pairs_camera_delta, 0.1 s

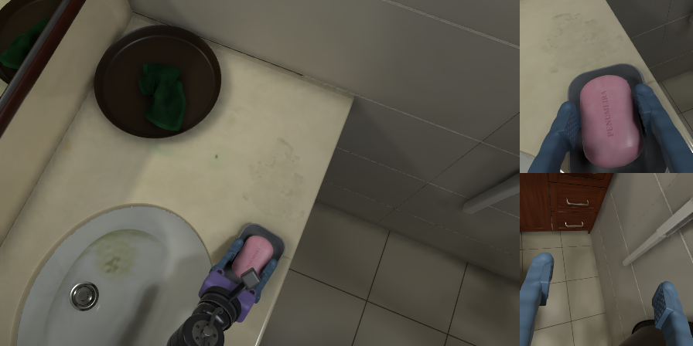R 601 268 753, -49 -36 79, 71 -69 11, 100. L -13 155 889, 40 -47 79, 85 50 -13, 56. Camera 933, 3 -30 -95

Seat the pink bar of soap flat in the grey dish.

R: position x=+0 y=+0 z=+0 | L: position x=-1 y=+1 z=+1 rotation rx=-0.2 ry=-0.2 rz=+0.0 grip=+7
